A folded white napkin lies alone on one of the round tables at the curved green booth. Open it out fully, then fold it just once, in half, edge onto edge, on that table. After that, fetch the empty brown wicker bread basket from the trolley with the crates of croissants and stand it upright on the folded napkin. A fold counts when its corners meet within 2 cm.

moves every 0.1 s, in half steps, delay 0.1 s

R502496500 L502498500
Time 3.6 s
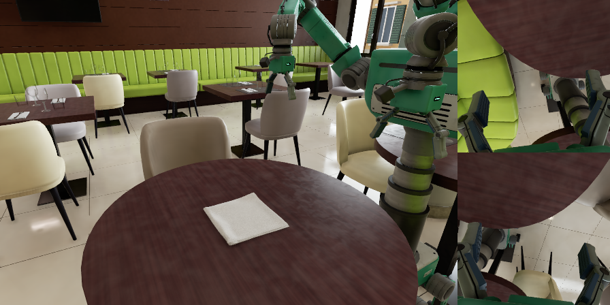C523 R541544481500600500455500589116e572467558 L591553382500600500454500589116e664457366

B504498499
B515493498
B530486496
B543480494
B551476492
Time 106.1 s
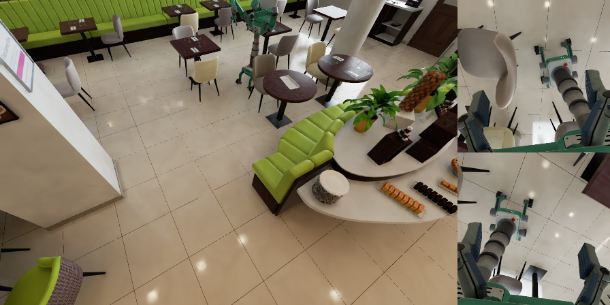C552 R528803999500600500431500572116e524738999 L594804999500600500431500572116e678734999

hold
hold
B501499501
B506496506
B514491515
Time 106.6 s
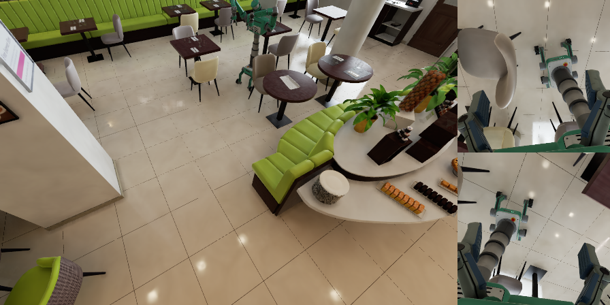C552 R528803999500600500430500572116e523738999 L594804999500600500430500572116e677734999

B523486524
B532481533
B540477540
B547473548
B553470554
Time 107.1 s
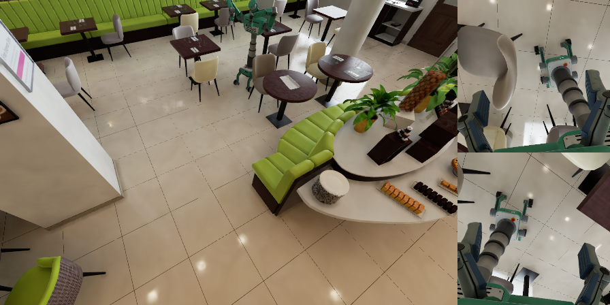C552 R514803999500600500422500563116e499739999 L588804999500600500422500563116e671734999

B557468559
B561466562
B563465564
B564464565
B563465564
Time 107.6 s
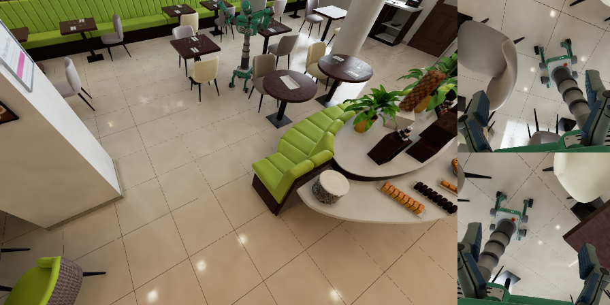C552 R496803999500600500410500544116e463738999 L581804999500600500410500544116e661734999

B561466562
B558468559
B554470555
B548472550
B541476543
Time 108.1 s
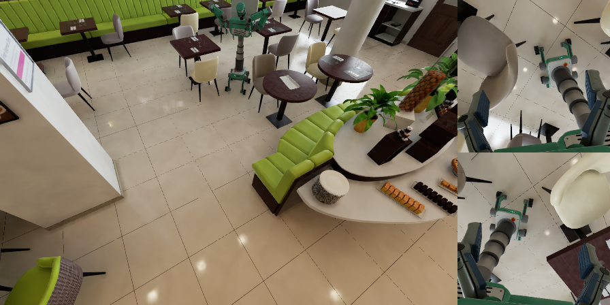C552 R486804999500600500403500525116e439738999 L579804999500600500403500525116e652734999

B533480535
B526485526
B517489518
B508495509
B503499502
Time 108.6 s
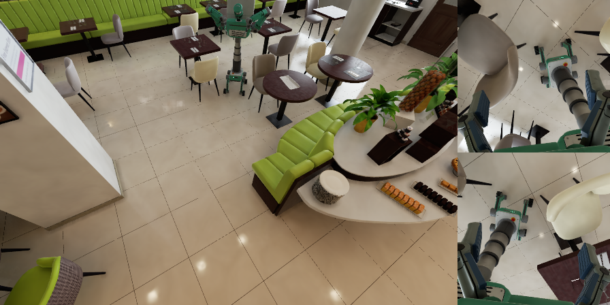C552 R485804999500600500401500516116e432738999 L579804999500600500401500516116e649734999

B504501499
B509500499
B514500500
B518499500
B522500500
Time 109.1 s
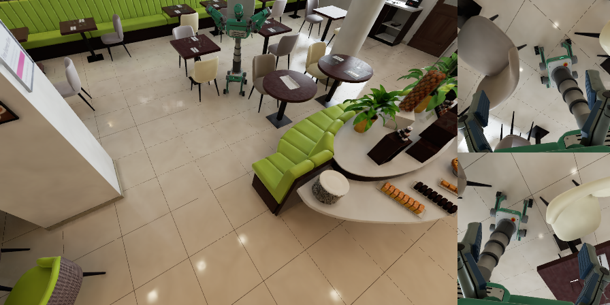C552 R485803999500600500401500517116e431738999 L579804999500600500401500517116e647734999

B527500500
B531500500
B535500500
B539500500
B543500500
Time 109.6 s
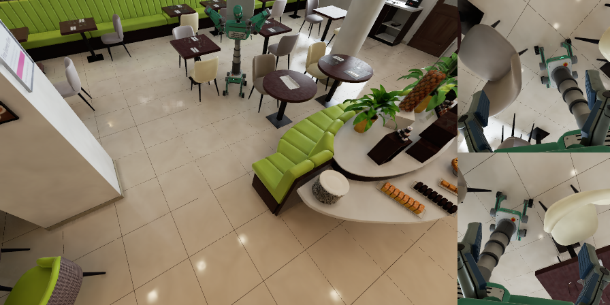C552 R482803999500600500401500517116e428738999 L576804999500600500401500517116e644734999

B546500500
B550500500
B553500500
B556500500
B559500500
